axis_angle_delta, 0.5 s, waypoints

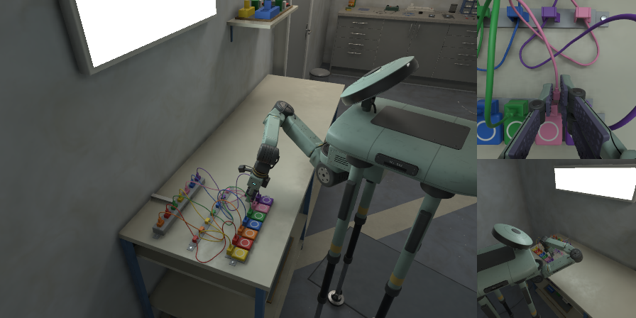R 467 257 905, 27 8 -96, 30 -95 0, 10. Base. Camera -148 1064 1810, 52 -63 -57, -77 -64 -1

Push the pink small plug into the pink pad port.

position: -0.8 -0.2 0.7; rotation: -0.28 0.96 -0.01 10.3; gripper: 0.9
base: 0.0 0.0 0.0
